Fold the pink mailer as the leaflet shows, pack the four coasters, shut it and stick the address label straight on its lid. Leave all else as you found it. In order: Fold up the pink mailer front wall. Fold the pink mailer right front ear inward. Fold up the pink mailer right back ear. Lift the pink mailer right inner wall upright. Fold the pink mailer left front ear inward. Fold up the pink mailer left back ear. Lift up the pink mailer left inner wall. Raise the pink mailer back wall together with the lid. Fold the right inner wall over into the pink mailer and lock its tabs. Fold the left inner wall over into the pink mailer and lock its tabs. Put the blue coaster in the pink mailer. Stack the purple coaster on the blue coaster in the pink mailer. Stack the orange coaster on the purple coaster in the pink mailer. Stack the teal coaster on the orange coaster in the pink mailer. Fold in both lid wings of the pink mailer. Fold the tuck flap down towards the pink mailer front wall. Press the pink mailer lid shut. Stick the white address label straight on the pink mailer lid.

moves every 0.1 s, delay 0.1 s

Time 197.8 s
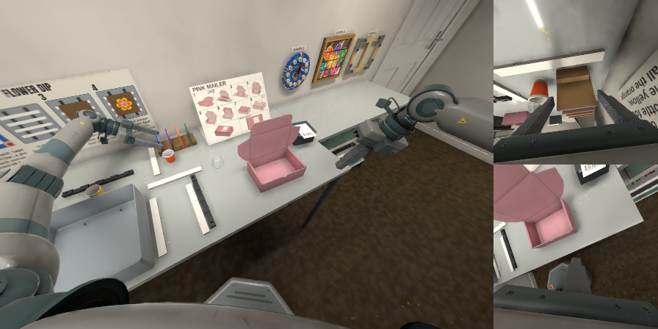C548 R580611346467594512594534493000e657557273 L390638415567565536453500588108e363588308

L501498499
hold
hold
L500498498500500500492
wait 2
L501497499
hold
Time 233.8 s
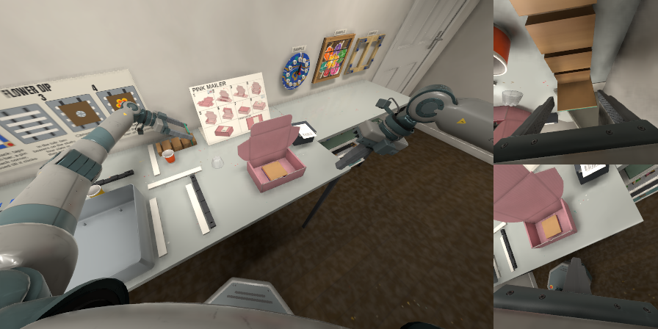C548 R580611346467594512594534493000e657558273 L422638433568564536453500588094e379589323

hold
hold
L500498498501500500492
hold
L500498499
L500498499
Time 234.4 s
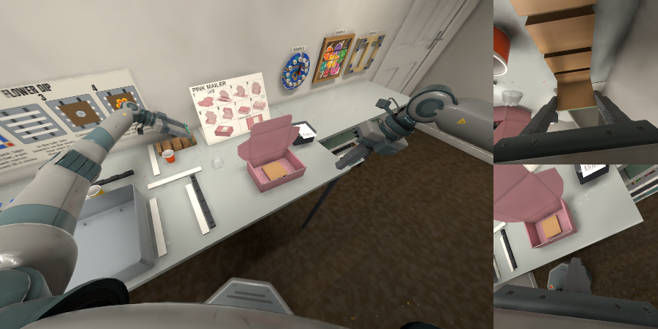C548 R580611346467594512594534493000e657557273 L422638432568564536453500588089e379589323

hold
L500495499
L500489498
L501476497
L502461493500501500500
L507456481501503501500
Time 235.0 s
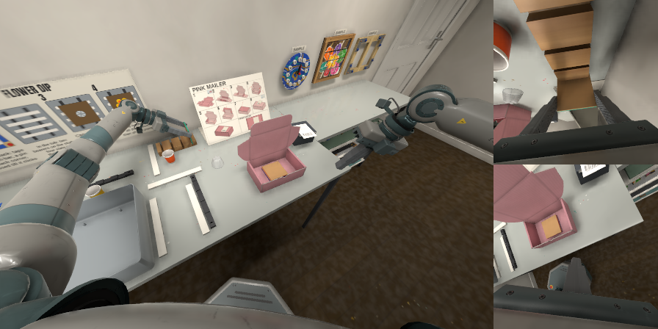C548 R580611346467594512594534493000e657557273 L422634432567564536453500588089e378588322

L515464461501507503500
L522477444502510505500
L525485434502511506500
L527489431502512506500
L529491431502513507500
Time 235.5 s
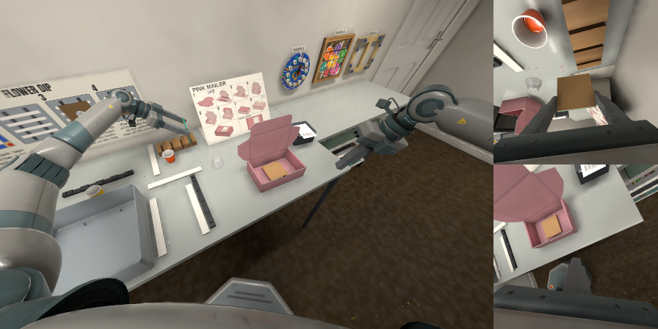C548 R580611346467594512594534493000e657557273 L429621416567568532461495592089e364583312

L532493433502515508500
L535495434502517509500e487488488
L539496436503520511500e495491497
L542498439504522512500e502495505
L544500441504524514500e510497515
